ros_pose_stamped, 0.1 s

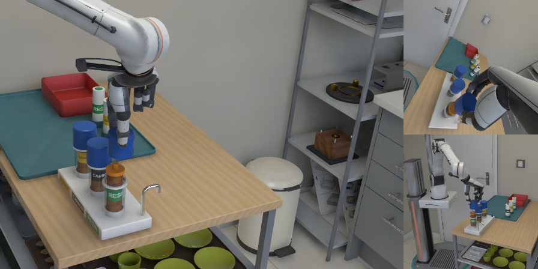R 463 -347 249, -1 -1 -100, 58 82 -1, 49, tips 21 31 176, 34 101 179, 8 102 178, -14 61 80, -31 59 72. Base. Camera -385 -1318 915, 67 58 -46, 68 -73 8
pose: {position: {x: 0.4627, y: -0.3470, z: 0.2489}, orientation: {x: -0.303, y: -0.953, z: 0.005, w: 0.002}}
gripper: {position: 0.0494}
thumb: {thumb_x: 0.0207, thumb_y: 0.0309, thumb_z: 0.1763}
index: {index_x: 0.0340, index_y: 0.1010, index_z: 0.1786}
middle: {middle_x: 0.0084, middle_y: 0.1022, middle_z: 0.1783}
ring: {ring_x: -0.0143, ring_y: 0.0612, ring_z: 0.0797}
little: {little_x: -0.0310, little_y: 0.0590, little_z: 0.0721}
base: {forward: 0.0000, left: 0.0000, turn_left: 0.000}

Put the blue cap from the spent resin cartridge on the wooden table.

pose: {position: {x: 0.4915, y: -0.3550, z: 0.2496}, orientation: {x: -0.465, y: -0.885, z: 0.004, w: -0.001}}
gripper: {position: 0.0344}
thumb: {thumb_x: 0.0246, thumb_y: 0.0660, thumb_z: 0.1663}
index: {index_x: 0.0314, index_y: 0.0817, index_z: 0.1740}
middle: {middle_x: 0.0087, middle_y: 0.0844, middle_z: 0.1724}
ring: {ring_x: -0.0146, ring_y: 0.0609, ring_z: 0.0797}
little: {little_x: -0.0302, little_y: 0.0586, little_z: 0.0726}
base: {forward: 0.0001, left: 0.0001, turn_left: 0.000}
